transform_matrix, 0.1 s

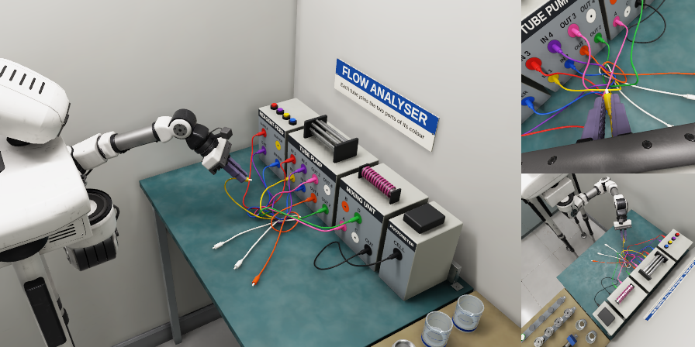R 690 112 160, 56 -42 -71, -60 -80 0, 10. Base. Camera 150 -954 1028, 40 71 -58, 87 -49 0
matrix: 0.572 -0.596 0.564 0.690 -0.426 -0.803 -0.417 0.112 0.701 -0.002 -0.713 0.160; gripper: 0.010
base: 0.000 0.000 0.000

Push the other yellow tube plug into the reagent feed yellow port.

matrix: 0.653 -0.400 0.643 0.722 -0.287 -0.916 -0.279 0.170 0.701 -0.002 -0.713 0.158; gripper: 0.000
